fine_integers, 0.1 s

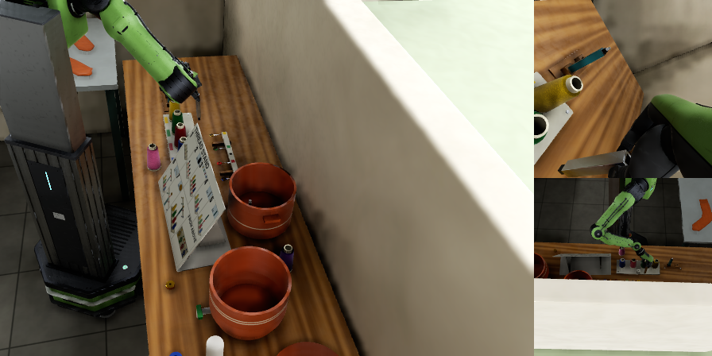R 335 -373 191, 20 -42 -88, 91 42 1, 4, tips 16 33 124, 16 60 126, 6 45 63, -10 43 55. Camera -1209 -952 1316, 72 12 -69, 25 -96 9
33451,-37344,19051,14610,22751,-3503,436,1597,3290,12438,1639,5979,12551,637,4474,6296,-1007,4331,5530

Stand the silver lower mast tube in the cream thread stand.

30997,-36975,18210,14274,23575,-3532,0,1741,4504,12097,1799,4756,12144,634,4480,6295,-1006,4334,5523
